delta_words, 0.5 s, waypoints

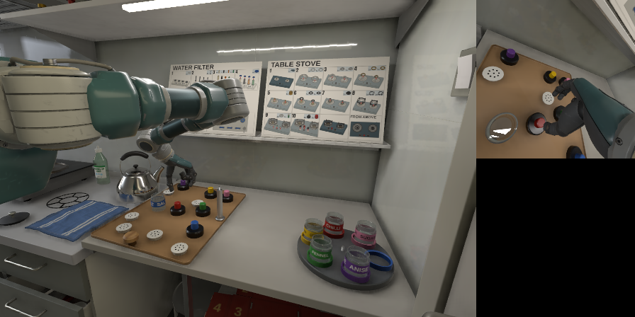R -218 336 827, 0 100 0, 72 0 70, 60, tips 15 9 125, 24 84 126, 6 84 125, -10 40 66, -21 39 59. Base. Camera 1303, 0 27 96, 100 0 0

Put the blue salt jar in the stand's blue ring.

R left 93 down 17 away 2 ccw 3 open 1t500499500i500500500m500499500r500501499l501500499 B501500500
